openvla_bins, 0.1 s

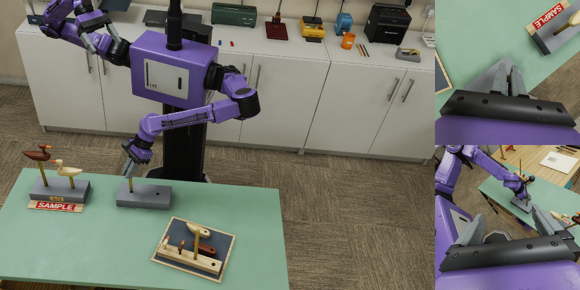R -396 -353 1419, 53 85 2, -70 45 -56, 94. L -326 104 1460, -46 84 30, -66 -55 52, 11. Base. Camera 2015, 9 -73 -67

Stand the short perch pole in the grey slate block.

128 128 128 128 128 128 255 128 129 129 128 128 128 0 128 128 128
